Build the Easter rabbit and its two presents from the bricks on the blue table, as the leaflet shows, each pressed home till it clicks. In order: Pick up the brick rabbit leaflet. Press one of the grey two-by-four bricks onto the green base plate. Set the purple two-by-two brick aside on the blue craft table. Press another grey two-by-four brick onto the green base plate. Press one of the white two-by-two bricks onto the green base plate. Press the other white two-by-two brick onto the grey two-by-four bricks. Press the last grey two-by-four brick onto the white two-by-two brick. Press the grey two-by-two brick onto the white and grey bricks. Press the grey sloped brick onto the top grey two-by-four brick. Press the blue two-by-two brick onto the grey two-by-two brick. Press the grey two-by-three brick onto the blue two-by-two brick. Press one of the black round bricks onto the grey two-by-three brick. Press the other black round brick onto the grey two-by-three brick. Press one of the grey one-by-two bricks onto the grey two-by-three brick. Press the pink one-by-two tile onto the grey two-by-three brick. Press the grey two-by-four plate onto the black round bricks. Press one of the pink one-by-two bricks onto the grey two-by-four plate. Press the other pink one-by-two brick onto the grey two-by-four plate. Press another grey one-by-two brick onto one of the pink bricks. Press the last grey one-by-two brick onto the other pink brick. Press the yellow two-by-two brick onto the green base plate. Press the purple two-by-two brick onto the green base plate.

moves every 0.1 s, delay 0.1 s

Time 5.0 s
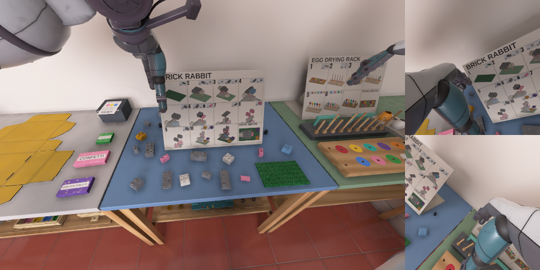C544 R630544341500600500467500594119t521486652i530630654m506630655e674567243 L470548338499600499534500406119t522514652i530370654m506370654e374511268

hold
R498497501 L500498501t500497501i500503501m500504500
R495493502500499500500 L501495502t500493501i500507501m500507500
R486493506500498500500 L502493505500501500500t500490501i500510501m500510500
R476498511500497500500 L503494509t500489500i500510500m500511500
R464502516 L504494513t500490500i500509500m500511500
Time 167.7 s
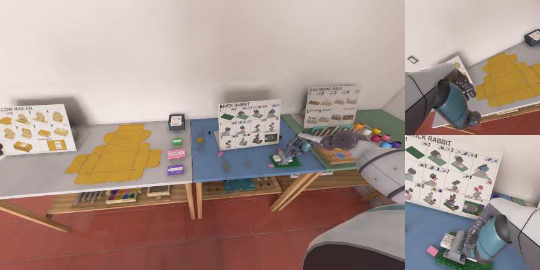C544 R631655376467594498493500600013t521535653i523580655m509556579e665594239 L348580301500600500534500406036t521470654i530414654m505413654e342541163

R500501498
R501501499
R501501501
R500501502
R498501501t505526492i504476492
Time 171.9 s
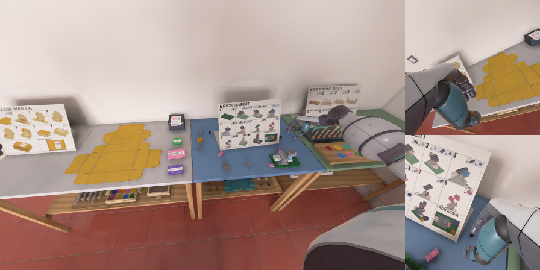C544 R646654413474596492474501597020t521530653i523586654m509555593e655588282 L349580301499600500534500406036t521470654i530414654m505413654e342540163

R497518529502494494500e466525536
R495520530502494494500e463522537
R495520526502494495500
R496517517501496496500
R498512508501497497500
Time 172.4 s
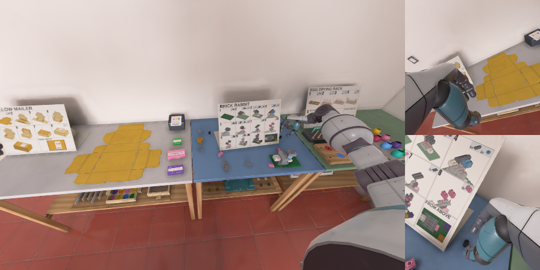C544 R645664425481598492465500594020t521530653i523586654m509555593e639597299 L348580301499600500534500406036t521470654i530414654m505413654e342540163

R499507502
hold
hold
hold
R500503500500501499500
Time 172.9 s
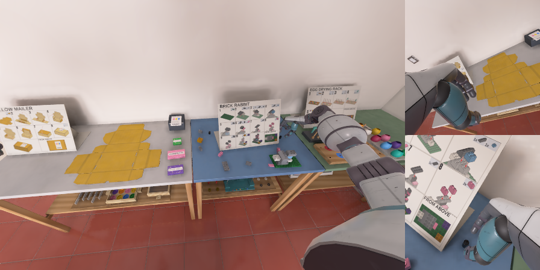C544 R644665426483598493463500593020t521530653i523586654m509555593e638598300 L348580301500600500534500406036t521470654i530414654m505413654e342541163

R499506499
R498510499
R497512499t500503500
R497512499t500506500i500496500
R498510499
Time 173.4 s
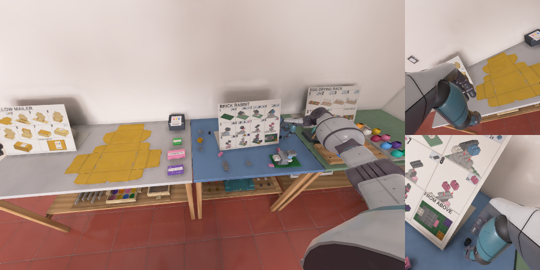C544 R644670426484598493464501593017t522533653i523585654m509555593e637600300 L348580301500600500534500406036t521470654i530414654m505413654e342541163

R499506500t500505500
Rt500505500i500496500
hold
Rt500504500i501496500
Rt500505500i501496500
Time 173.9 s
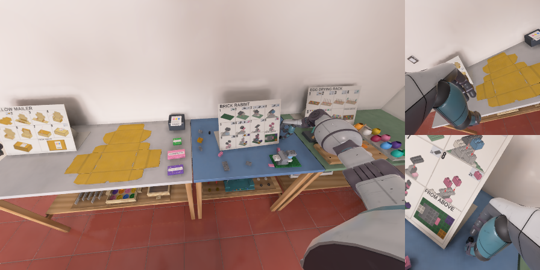C544 R643672426484598493464501593007t522540653i523579655m509555593e636600300 L348580301500600500534500406036t521470654i530414654m505413654e342541163

Ri501496500
Rt500505500i500496501
Rt500501499i499500500
Rt500506498i500495498m500500498
Rt501511496i502490496m500499496
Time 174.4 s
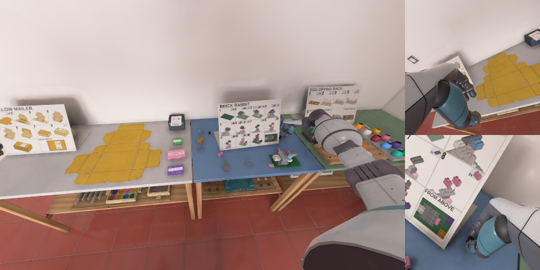C544 R643671426484598493464501593002t522543653i524576655m509555592e636600300 L348580301500600500534500406036t521470654i530414654m505413654e342541163

Rt501513496i502487496
R500495500m500500496
R500487500m500500496
R502479495500499500500m500500496
R503474488500497500500t502513496m500500496
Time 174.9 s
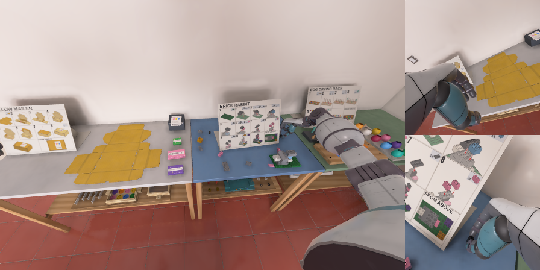C544 R643667425484598493464501593000t521544653i524575654m509554586e639599298 L348580301500600500534500406036t521470654i530414654m505413654e342540163

R506475477500496501500e528487475
R507478467500496501500m500500496e534484466
R506483460499496501500e533486461
R500484460499496502500m500500497e524495461
R495486462499496502500m500501498e515507462
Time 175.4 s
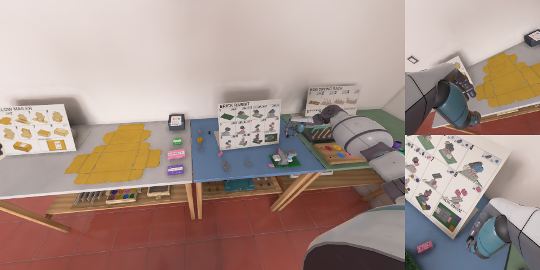C544 R646656410484598492458500591000t521545653i524575654m509554581e653593282 L348580301500600500534500406036t521470654i530414654m505413654e342541163

R491485461499496501500e507518462
R486482457499496500500e501528459
R482481453499496500500e500527456
R480484451499495501500
R481485455499494501500
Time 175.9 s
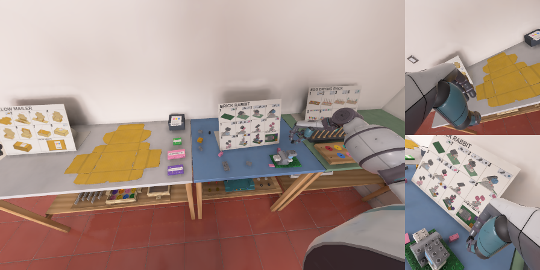C544 R639647388485599492452500588000t521545653i524575654m509555579e656603260 L349580301500600500534500406036t521470654i530414654m505413654e342540163

R483489461499494501500
R487494469499495500500
R492501480499496500500
R496506489499497501500
R498505496499498501500
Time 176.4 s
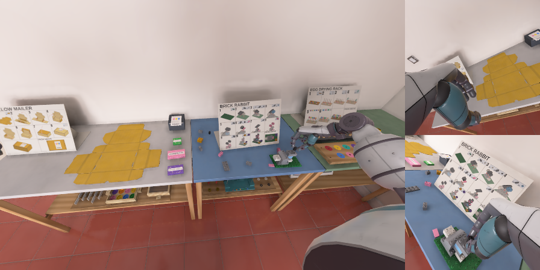C544 R634645375486599491445500584000t521545653i524575654m509555579e657606249 L349580301500600500534500406036t521470654i530414654m505413654e342540163

R500503499
hold
hold
R500503499
R500506498
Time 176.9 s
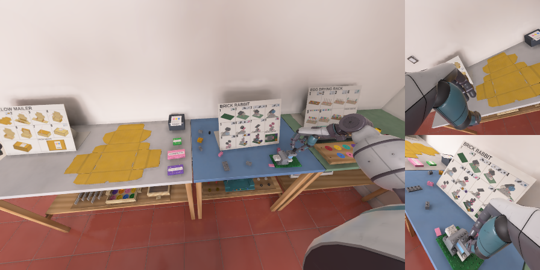C544 R634646374486598490444501583000t521545653i524575654m509555579e657606249 L349580301500600500534500406036t521470654i530414654m505413654e342540163

R500508498
R500506499
R499505500
R499503501
R499502500
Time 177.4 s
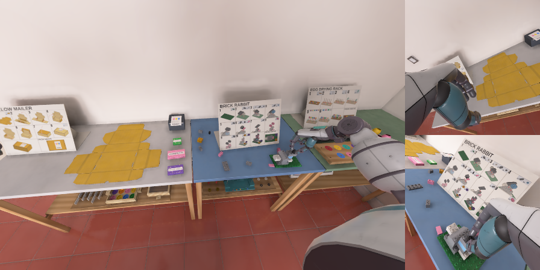C544 R633649374486598490444501583000t521545653i524575654m509555579e656607249 L349580301500600500534500406036t521470654i530414654m505413654e342540163

R500501499
R501501499
R501500501
R500501502
R498501501
